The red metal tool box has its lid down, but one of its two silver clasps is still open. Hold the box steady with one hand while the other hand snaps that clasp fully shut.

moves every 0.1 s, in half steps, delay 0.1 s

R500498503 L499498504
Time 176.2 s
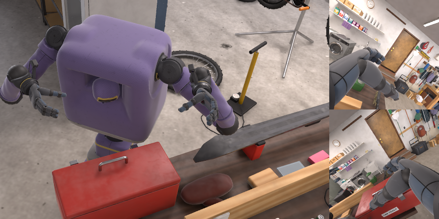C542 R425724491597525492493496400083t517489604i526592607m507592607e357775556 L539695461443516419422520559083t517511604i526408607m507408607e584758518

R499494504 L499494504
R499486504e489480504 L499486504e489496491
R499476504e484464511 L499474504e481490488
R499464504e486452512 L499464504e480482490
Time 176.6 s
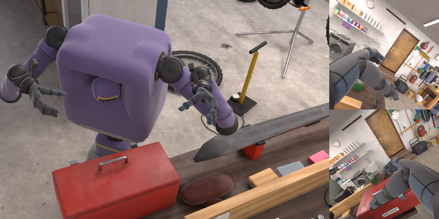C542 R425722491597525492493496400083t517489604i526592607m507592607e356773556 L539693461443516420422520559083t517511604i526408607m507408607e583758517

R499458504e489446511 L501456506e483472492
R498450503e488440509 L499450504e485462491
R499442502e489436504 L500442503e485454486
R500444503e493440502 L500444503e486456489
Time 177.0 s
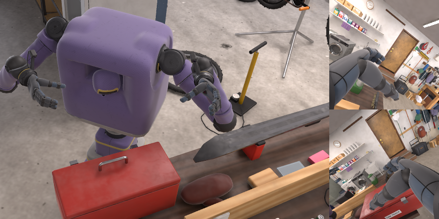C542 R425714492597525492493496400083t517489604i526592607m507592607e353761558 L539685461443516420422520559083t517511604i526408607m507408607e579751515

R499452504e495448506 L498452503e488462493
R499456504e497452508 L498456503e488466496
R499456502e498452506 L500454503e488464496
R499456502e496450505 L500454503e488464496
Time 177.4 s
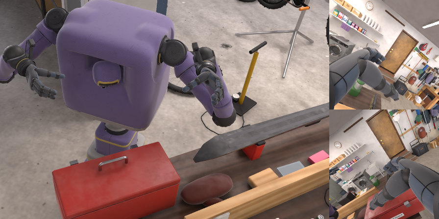C542 R425702492597524492493496400083t517489604i526592607m507592607e352749559 L539673461443516420422520559083t517511604i526408607m507408607e577742513

R500458503e498452506 L500456503e488466496
R500458503e498454506 L498458503e488466499
R498454503e498450506 L498454503e490464497
R498454503e496450505 L500454503e488464496
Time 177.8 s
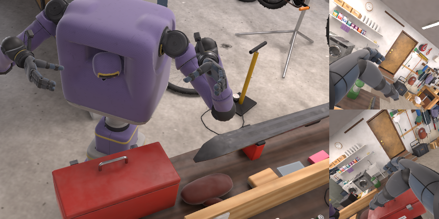C542 R425693492597524492493496400083t517489604i526592607m507592607e351738561 L539664461443516420422520559083t517511604i526408607m507408607e574734513

R499456502e498452503 L500456503e486464495
R500456503e498454503 L499456504e486464495
R500456503e498454503 L498456503e488464496
R499458504e498454503 L499456502e486464495
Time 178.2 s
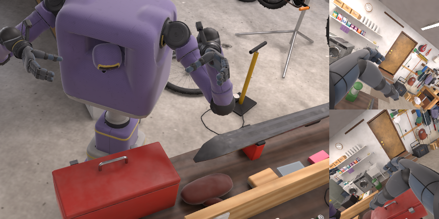C542 R425683492597524492493496400083t517489604i526592607m507592607e351728562 L539655461443516420422520559083t517511604i526408607m507408607e572726512

R499456504e498454503 L500456503e485464493
R500458503e498454503 L499458504e485466493
R499458502e498454503 L499458504e484466495
R498460503e496454505 L500458503e481468495
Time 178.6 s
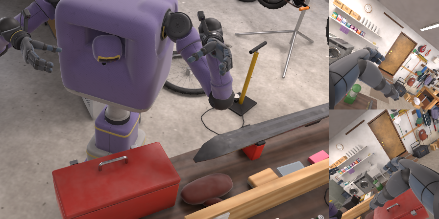C542 R425676492597524492493496400083t517489604i526592607m507592607e350718562 L539647461443516420422520559083t517511604i526408607m507408607e569718510

R499468504e497458508 L500466503e478476498
R500478503e497468508 L499476504e477486497
R500486503e498482503 L498486503e479494494
Re498494499 Le488500493
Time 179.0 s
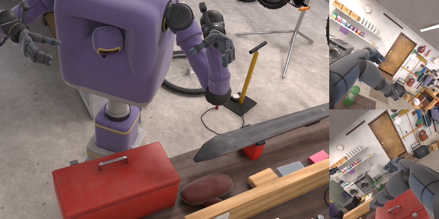C542 R425669491597525492493496400083t517489604i526592607m507592607e349709564 L539640461443516420422520559083t517511604i526408607m507408607e564712510

hold
hold
hold
hold
Lt509494502i500497499m500497499
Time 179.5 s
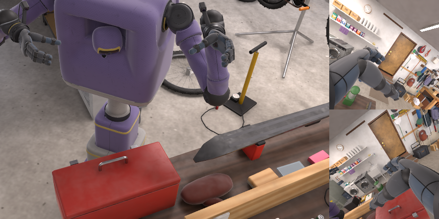C542 R425669491597524492493496400083t517489604i526592607m507592607e349708564 L539640461443516420422520559083t517511604i526408607m507408607e563712509

Lt536472499i500489497m500489497
Lt551446486i500473488m500473488
Lt541426469i500472486m500472486
Lt505423459i500477485m500477485
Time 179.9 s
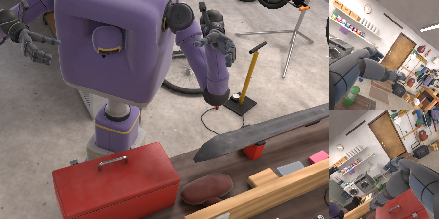C542 R425669491597524492493496400083t517489604i526592607m507592607e349708564 L539640461443516420422520559072t558479601i526391601m507391601e563712509

Lt485445467i500488490m500488490
Li500493493m500493493
Lt489489492i500496496m500496496
Rt500501500i500499500m500499500 Lt495496497i500497497m500497497
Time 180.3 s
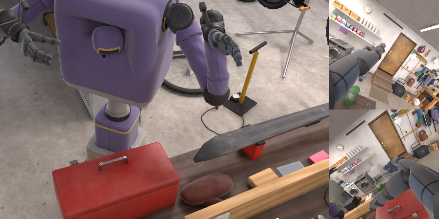C542 R425669491597524492493496400083t517489604i526592607m507592607e349708564 L539640461443516420422520559025t554414564i526374588m507374588e563712509

R502504501498500503500t500511501i500488500m500488500 L502510501498502496500t498499500i500498498m500498498
R508516499495498506500 L504530495494506488500t499499500i500498498m500498498
R515528497494498508500t500515501i500488500m500488500 L506552492489512481500t500500502
R519538495491498511500t500511500i500489500m500489500 L507570491486516476500
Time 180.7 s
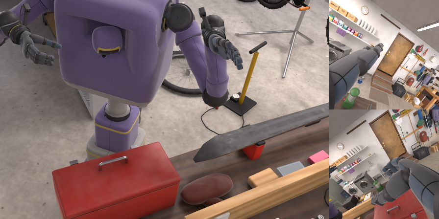C542 R426670491596526492494494400071t517497605i526584607m507584607e349709564 L539643460442517420424524560025t551412562i526371586m507371586e563716512

R521542493490496513500t500507501i500496500m500498500 L505580494484516472500
R521542493490496513500t501518499i500488499m500493500 L502584501485516471500
R521542493489496514500t500506500i500497500m500498500 L497586508485516471500
R521542493489496514500t501517498i500488498m500494499 L493584512486516472500
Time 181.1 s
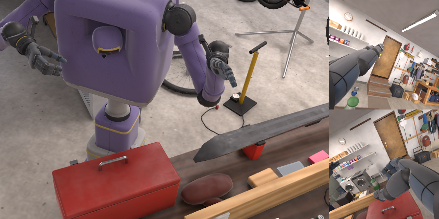C542 R430680489594534493497487401051t517509606i526575607m507575607e351712564 L540660458436521426439545565026t551412564i526371585m507371585e562734531

R523542493492498514500t499493500i500501500m500501500 L488588521488516470500
R523542493492498514500i500501500m500501500 L484592528486516469500
R523542493490496513500 L481590534488516470500
R522542492490496513500t500495500 L478590538489514471500
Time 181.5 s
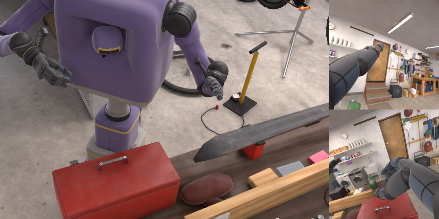C542 R436691486589544492501479402045t516511606i526572606m507572606e354715563 L537683463433529431461565565026t551412564i526371585m507371585e565741555

R523540490489498514500 L476588544489514471500
R525540491489498514500 L473586548491512473500
R525542491490496513500 L472584552492512474500
R525542491490496513500 L470582555493510477500
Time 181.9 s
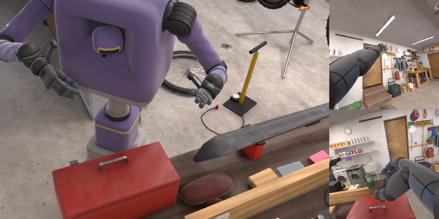C542 R441701484585552490506472404048t517509606i526572606m507572606e357717562 L531703472434538435482576563026t551412564i526371585m507371585e574735578

R525542491490498513500 L469580557494508478500
R525542491490498513500 L469580560494508478500
R523540490489498514500 L469578560494508478500
R525540491489496514500 L468576561496506479500
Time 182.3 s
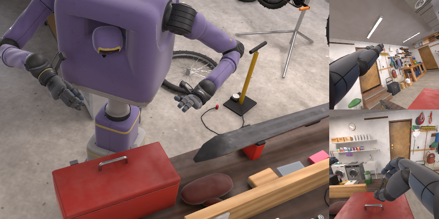C542 R446711481579559488511466407048t517509606i526572606m507572606e361720560 L525721484438546437499580560026t551412564i526371585m507371585e589716588

R523540493490496513500 L468574561498506480500
R523540493490498513500 L468576564499504482500
R525540491487498513500 L471576564499504482500
R525540491487496513500 L472576562499502482500
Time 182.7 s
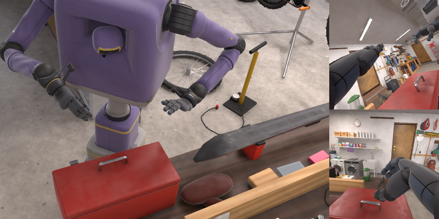C542 R452720478574566485517460410048t517509606i526572606m507572606e366722558 L519739496443554438512580558026t551412564i526371585m507371585e590712592

R526540492489496514500 L472578562501502483500
R525540491489498514500 L472578562501500486500
R525540491487498513500 L475578562501498486500
R526542492487498513500 L475580562502498484500e470520525
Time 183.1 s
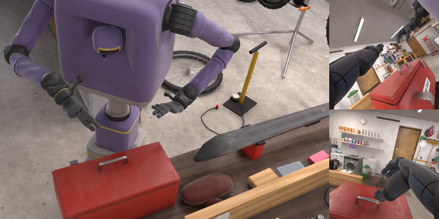C542 R457730475567572480524454414048t517509606i526572606m507572606e370724557 L513757509450560438522578558026t551412564i526371585m507371585e586715598

R525540494489498514500 L477582558504498485500e470520522
R525540494489496514500 L481586557504496485500e464524523
R523538493487496513500 L484588553505494486500e459528524
R523538493487498513500e523504490 L488588551505492486500e457528523
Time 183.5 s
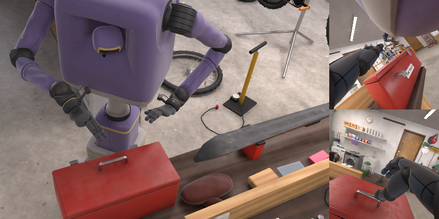C542 R462739473560576475531450419048t517508606i526572606m507572606e376726555 L509776521459567438528574561026t551412564i526371585m507371585e579719603

R521536493489498514500e520502490 L491584544505492486500
R519530495489498511500e523504493 L496578538506492489500
R515524497491498508500 L499564527506492492500
R513518500495498506500 L501546518505494494500
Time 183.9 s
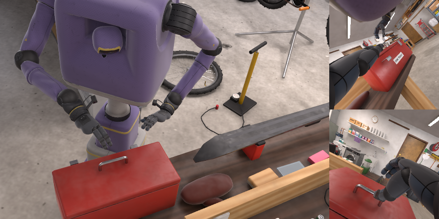C542 R467747471553579470536446424048t517508606i526572606m507572606e381727553 L508794530469572438531569566026t551412564i526371585m507371585e570726607

R507512501496500505500 L501528511502496497500
L502510507501498498500
hold
hold
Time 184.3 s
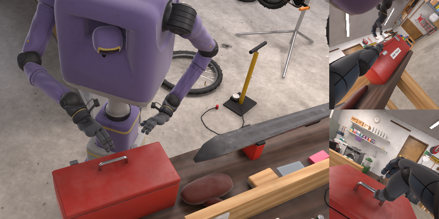C542 R468749470551580468538446425048t517508606i526572606m507572606e383728553 L509799531472574439530567568026t551412564i526371585m507371585e566728607

hold
hold
hold
R498494506 L499496504
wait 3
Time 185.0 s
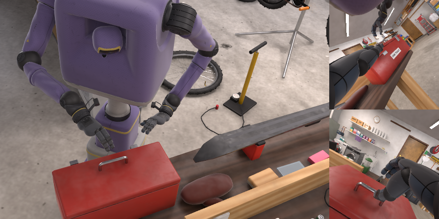C542 R468749471551580468538446425048t517508606i526572606m507572606e383728554 L509799532472574439530567568026t551412564i526371585m507371585e566728608

R511518493t500506500i500495500m500495500 L497510500
R522540484 L496522499
R529550479i500495500m500495500 L494530495
R526548480t500504500i500495500m500495500 L493532492
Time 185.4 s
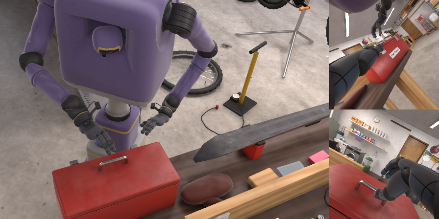C542 R470753469551580468538446425042t517512606i526569607m507569607e386728552 L508802531472574439530567568026t551412564i526371585m507371585e565729606

R519538485t500504500i500495500m500495500 L490534490
R512524491i500495500m500495500 L484532488
R505510496t500504500i500495500m500495500 L481526482
Rt500504500i500495500m500495500 L480522480
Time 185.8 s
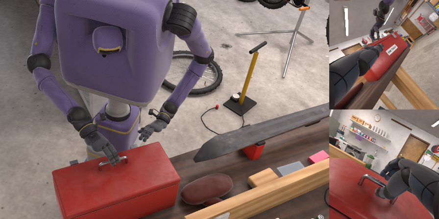C542 R475762465551580468538446425033t517516606i526564607m507564607e394727549 L507808529472574439530567568026t551412564i526371585m507371585e561735602

Rt500504500i500495500m500495500 L478516476
R499496504t500504500i500495500m500495500 L475508473500502500500
Rt500505500i500495500m500495500 L474502472
Rt500505500i500495500m500495500 L476498472
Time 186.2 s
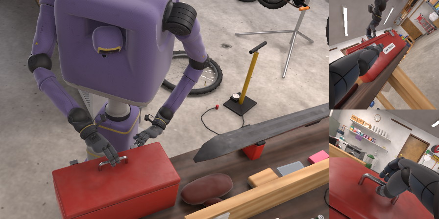C542 R475763465551580468538446425022t517520606i526558607m507558607e394727549 L501813523472574439531567567026t551412564i526371585m507371585e557739597

Rt500505500i500495500m500495500 L476492472
Rt500499500i500495500m500495500 L476486472
Rt500499500i500495500m500495500 L488478480
R502498501i500495500m500495500 L499470489
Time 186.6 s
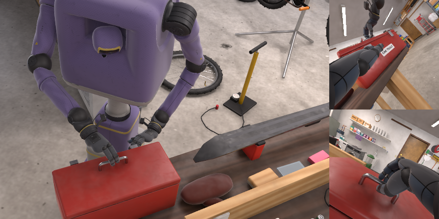C542 R475763465551580468538446425013t517524606i526552607m507552607e394727549 L496812516472574439531567567026t551412564i526371585m507371585e553742595

R502500501i500495500m500495500 L504460495
R500502503t500503500i500499500m500499500 L502454497
Rt501516496i500493496m500496498 L504452495
Rt503529489i500485490m500492495 L503456492
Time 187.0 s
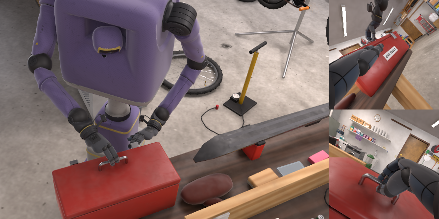C542 R475763465551580468538445425010t517522606i526548607m507548607e395727549 L496804514472574439531567568026t551412564i526371585m507371585e555740598

Rt504535483i500478485m500488493 L507464488
Rt504533484i500478486 L509470485
Rt504533484i500477486m500487494 L509480482
L508488483
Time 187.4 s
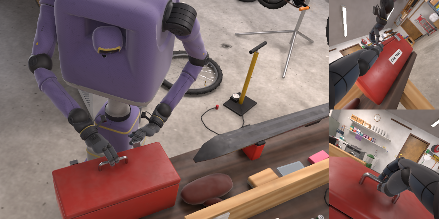C542 R475764465551580468538446425005t517527605i526547606m507547606e395727549 L498797511471574439531567568026t551412564i526371585m507371585e557737601

L505492486
L505496491
L504498495
hold
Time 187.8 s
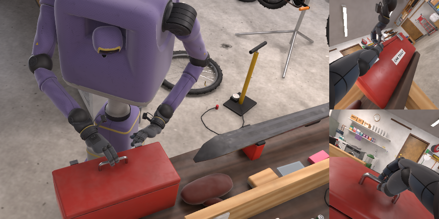C542 R475763465551580468537446425005t517526605i526547606m507547606e395727549 L499795508471574439531567567026t551412564i526371585m507371585e557738599

hold
Rt503526489i500483490m500491495 L497498513
Rt501509497i500494497m500497498 L494498528
Rt500499500i500501500m500501500 L494498544
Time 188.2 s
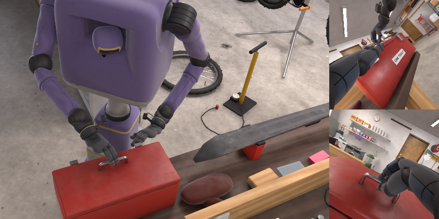C542 R475763465551580468537446425005t517526605i526547606m507547606e395727549 L499795508471574439531567567026t551412564i526370585m507370585e558738600

R496494505t500497500i500503500m500503500 L499494550
R491486508t500495500i500505500m500505500 L507492553
R486472512t500485500i500519500m500517500 L515488552e522472524
R477454517t500474499i500529499m500523500 L522482547e528468522
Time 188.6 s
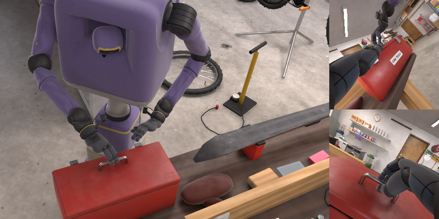C542 R475762465551580468538446425012t517523606i526550606m507550606e394727550 L499795518471574439531567567026t551412564i526370585m507370585e559734606

R468438521t500478500i500528500m500527500 L525480542e528466522
R464426523t500486499i500518499 L526478535e525468520
R466418524t500496500 L525478527e523470516
R471426521 L521480519e520476510
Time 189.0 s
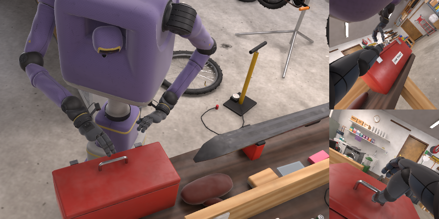C542 R469752468551580468538446425059t517501606i526576607m507576607e384727552 L504792527471574439531567567026t551412564i526370585m507370585e564727610

R478442516i500501500 L515486514e515482507
R487468510 L508492509e508492503
R496488505 Le502498501
hold
